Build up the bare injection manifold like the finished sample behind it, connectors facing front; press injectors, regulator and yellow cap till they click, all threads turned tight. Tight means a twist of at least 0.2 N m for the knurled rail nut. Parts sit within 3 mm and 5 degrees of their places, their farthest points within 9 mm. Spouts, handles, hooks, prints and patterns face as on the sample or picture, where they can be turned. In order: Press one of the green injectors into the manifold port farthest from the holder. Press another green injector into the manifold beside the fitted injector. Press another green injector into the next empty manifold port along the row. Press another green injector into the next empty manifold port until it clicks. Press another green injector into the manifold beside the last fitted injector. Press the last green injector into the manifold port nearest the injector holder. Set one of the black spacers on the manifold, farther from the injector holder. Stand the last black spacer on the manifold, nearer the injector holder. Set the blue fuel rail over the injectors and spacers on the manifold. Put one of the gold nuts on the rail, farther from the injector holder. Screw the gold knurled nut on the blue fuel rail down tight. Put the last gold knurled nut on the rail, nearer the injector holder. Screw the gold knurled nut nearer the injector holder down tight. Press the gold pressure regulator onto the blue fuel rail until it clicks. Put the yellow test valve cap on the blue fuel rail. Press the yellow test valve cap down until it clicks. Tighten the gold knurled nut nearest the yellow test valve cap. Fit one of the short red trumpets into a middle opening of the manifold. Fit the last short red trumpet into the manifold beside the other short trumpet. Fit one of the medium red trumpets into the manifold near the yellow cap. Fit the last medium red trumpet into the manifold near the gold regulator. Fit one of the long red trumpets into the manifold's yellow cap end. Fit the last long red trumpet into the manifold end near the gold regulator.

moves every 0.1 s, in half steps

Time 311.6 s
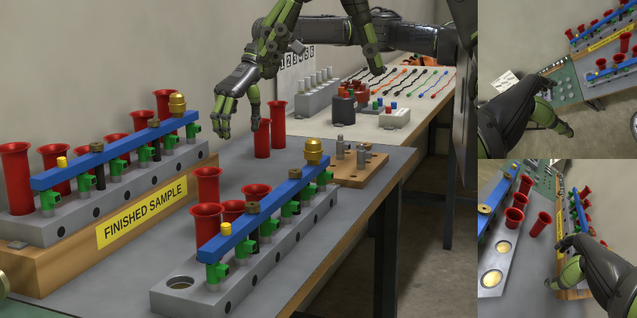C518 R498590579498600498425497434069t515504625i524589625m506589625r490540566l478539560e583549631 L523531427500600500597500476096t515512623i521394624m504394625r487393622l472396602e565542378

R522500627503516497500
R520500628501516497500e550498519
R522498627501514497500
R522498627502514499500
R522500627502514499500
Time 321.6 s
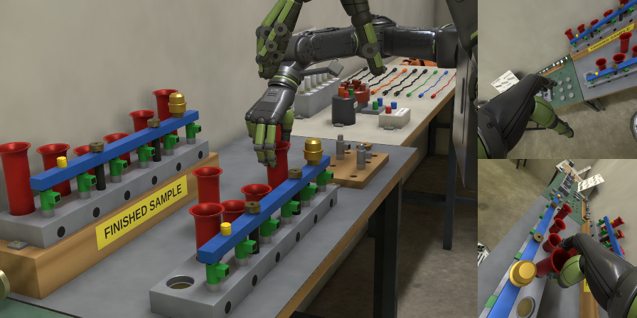C518 R515597548498600495448495415035t515519624i523569625m507569625r490543556l478542551e578552628 L523531427500600500597500476096t515512623i521394624m504394625r487393622l472396602e565542378

hold
hold
R502502499
R500508500501500502500
R500520500502500506500
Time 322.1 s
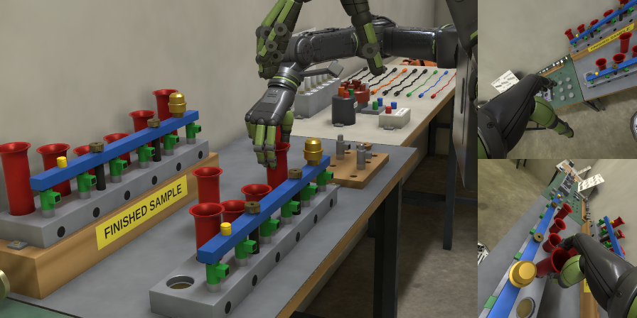C518 R515598548498600495448495415035t515519624i524570625m507569625r490543556l478542551e577552628 L523531427500600500597500476096t515512623i521394624m504394625r487393622l472396602e565542378

R503528501503500507500
R504530500502500506500
R503524501
R503514501
R501506502
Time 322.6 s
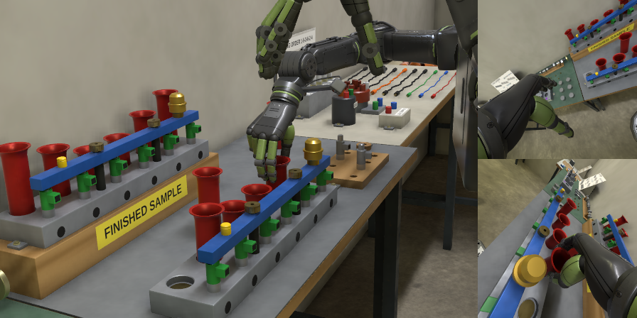C518 R515605548494600497448494415035t515519624i524569625m507569625r490543556l478542551e578555628 L523531427500600500597500476096t515512623i521394624m504394625r487393622l472396602e565542378

hold
hold
hold
R503498501t501506499i500497499m500498499
Rt500499500i500499500m500499500
Rt500498500i500502500m500502500
